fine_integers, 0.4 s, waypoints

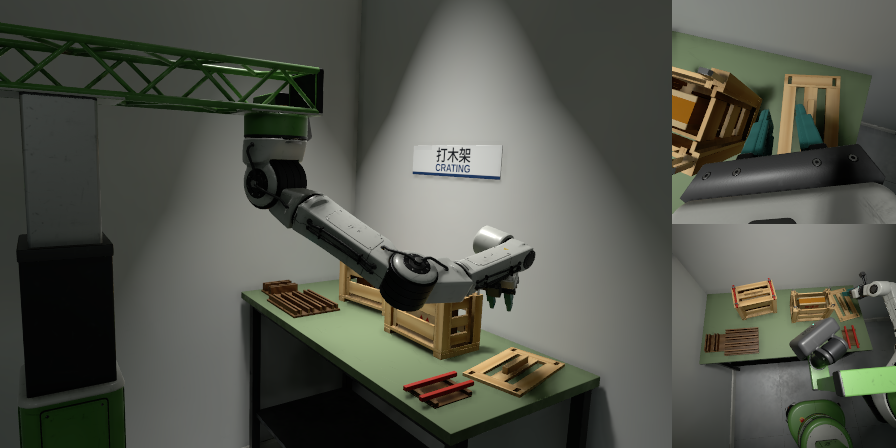R 924 -166 978, 53 25 -81, 44 -90 1, 33. Base. Camera -131 -1000 1355, 53 84 -14, 85 -53 3
92413,-16560,97772,-27930,-6482,-9144,3345,0,0,0

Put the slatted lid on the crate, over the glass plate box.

93187,-21578,86102,-29085,-3127,-9707,3345,4,4,-1
